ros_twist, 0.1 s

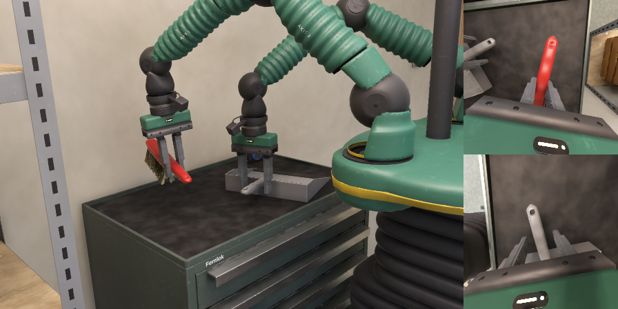R 423 176 44, 0 0 -100, 95 32 0, 57. L 505 371 122, -3 -9 -100, 28 95 -9, 21. Base. Camera -398 1002 474, 71 -65 -28, -68 -73 -4

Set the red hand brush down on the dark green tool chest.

right_twist: {linear: {x: -0.012, y: -0.048, z: 0.176}, angular: {x: 0.00, y: 0.00, z: 0.00}}
right_gripper: {position: 0.063}
left_twist: {linear: {x: 0.000, y: 0.000, z: 0.000}, angular: {x: 0.00, y: 0.00, z: 0.00}}
left_gripper: {position: 0.000}
cmd_vel: {linear: {x: 0.000, y: 0.000}, angular: {z: 0.00}}
